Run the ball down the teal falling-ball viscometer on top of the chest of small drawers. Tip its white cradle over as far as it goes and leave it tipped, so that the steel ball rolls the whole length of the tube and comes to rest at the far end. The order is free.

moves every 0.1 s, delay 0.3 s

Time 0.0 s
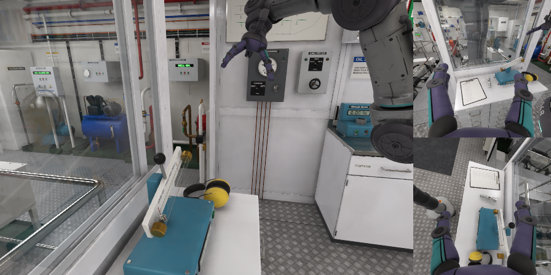C518 R519502368474573437405470503083t500450596i508549597m492549597e562475350 L579499250409507541542510590083t500550596i508451597m492451597e664520214

hold
R498501500500502500500
R495503501501505499500
R490506502502509498500t500502501i500498501m500498501
R484509502502513498500t500509503i500493502m500493502
R481511502503517498500t500503500i500497500m500497500
R479513503503519498500t500506502i500496502m500496502
R479513503503519497500t500515502i500489502m500489502
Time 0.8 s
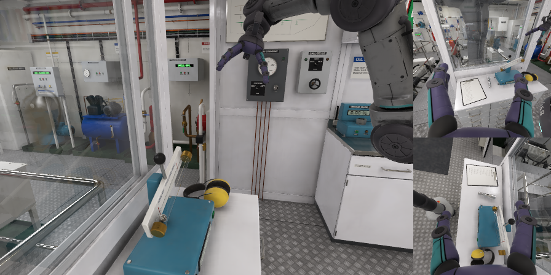C518 R516504369470575441405471512083t500451597i508548597m492548597e561475349 L579499250409507541542510590083t500550596i508451597m492451597e664520214

R479513503503519497500t500499499i500500499m500500499e485509487
R479514503503519497500t500497497i500501498m500501498
R479515504503519497500t500496498i500504498m500504498
R479514504504519498500t500512500i500492501m500492501
R480514503504519498500t500500499i500501499m500501499
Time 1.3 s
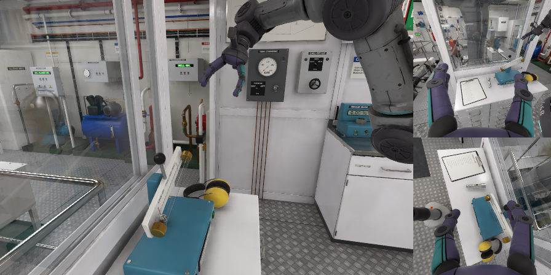C518 R504511370456580458413474542068t500461599i508540599m492540599e555479343 L579499250409507541542510590083t500550596i508451597m492451597e664520214

R480515503503519497500t500499499i500499499m500499499
R480516503503519497500t500502500i500500499m500500499
R480517503503519497500t500515500i500490501m500490501e484518487
R481517503503519498500t500500499i500499499m500499499
R481517503503519498500t500497499i500501500m500501500
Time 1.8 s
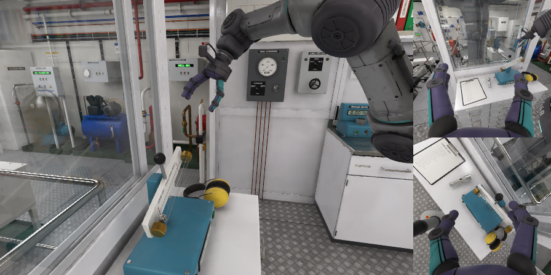C518 R493520372449584480432475569068t500461597i508540597m492540597e548484336 L579499250409507541542510590083t500550596i508451597m492451597e664520214

R482518503503519497500t500502500i500497500m500497500
R483519504504520497500t500497499i500500499m500500499
R484519505504520497500t500503500i500497500m500497500
R485519504503518497500t500512499i500490500m500490500
R487520504503517498500t500500499i500498500m500498500
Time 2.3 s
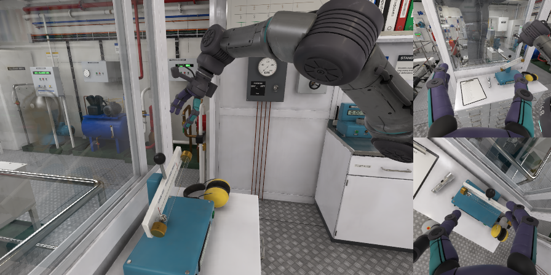C518 R483529374451587504458473587058t500467597i508536598m492536598e541494330 L579499250409507541542510590083t500550596i508451597m492451597e664520214

R491517503502515498500t500502500i500498500m500498500
R495512502502511499500t500493499i500503499m500503499
R498507501501506499500t500496500
Re498506499
R500500501
